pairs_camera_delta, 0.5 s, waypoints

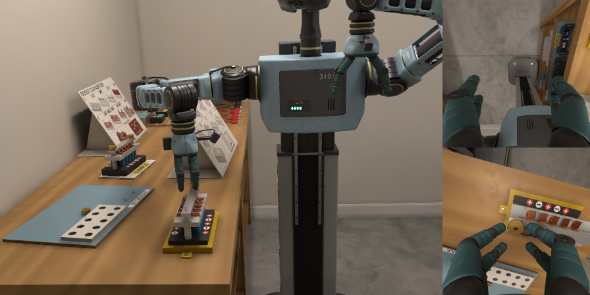R -88 89 1213, 5 96 28, 16 27 -95, 32, tips 18 -24 131, 19 24 131, -19 24 131, -19 -24 131. L 356 -154 1202, 6 96 28, -99 3 10, 112, tips 19 66 131, 19 -66 131, -19 -66 131, -19 66 131. Base. Camera 1390, -5 -96 -28

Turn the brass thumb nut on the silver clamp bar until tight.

R: position x=+0 y=+1 z=-2 rotation rx=-0.3 ry=-6.4 rz=-2.0 grip=-7 thumb thumb_x=+0 thumb_y=+5 thumb_z=+0 index index_x=+0 index_y=-5 index_z=+0 middle middle_x=+0 middle_y=-4 middle_z=+0 ring ring_x=+0 ring_y=+5 ring_z=+0 | L: position x=+0 y=+0 z=+0 rotation rx=+0.1 ry=+0.0 rz=+0.0 | base forward=+0 left=+0 turn_left=+0.0
